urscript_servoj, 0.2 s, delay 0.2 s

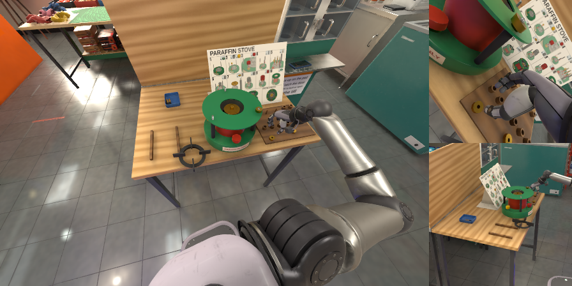R joints 141 115 52 110 -103 -68 -3, 403 -434 81, 0 0 -100, 100 5 0, 39, tips 13 14 105, 20 65 105, 5 65 105, -8 34 55. Torso joints 709. Base. Head -22 55. Camera 116 -30 562, 53 -21 -82, -38 -93 0
servoj([2.4632, 2.0067, 0.9032, 1.9236, -1.8056, -1.1946, -0.0504])
rq_move(133)
set_thumb([0.013, 0.014, 0.105])
set_index([0.020, 0.065, 0.105])
set_middle([0.005, 0.065, 0.105])
set_ring([-0.008, 0.034, 0.055])
set_torso([0.709])
set_base([0.000, 0.000, 0.0000])
set_head([-0.3861, 0.9615])

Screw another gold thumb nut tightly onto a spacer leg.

servoj([2.4701, 2.0508, 0.8576, 1.8894, -1.8018, -1.1552, -0.1467])
rq_move(131)
set_thumb([0.013, 0.013, 0.105])
set_base([0.000, 0.000, -0.0001])
set_head([-0.3845, 0.9610])
